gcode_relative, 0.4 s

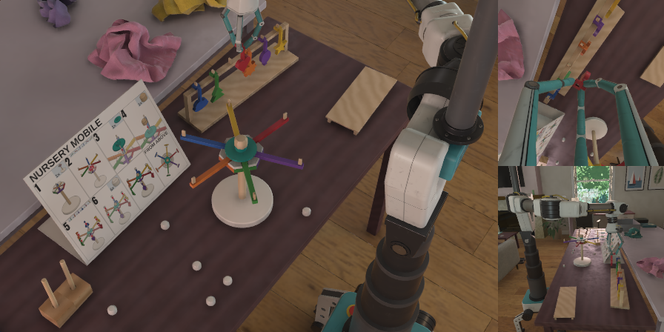R 635 -340 223, 5 -1 -100, -99 16 -5, 14, tips 0 -21 199, 8 6 199, -8 5 199. Base. Camera -123 904 1574, 31 -52 -79, -86 -50 -1

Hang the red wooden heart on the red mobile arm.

G91 G1 X-79.0 Y40.4 Z28.6 A-0.7 B1.3 C26.1 S0.4
M100 (middle) -1.4 -1.5 0.9
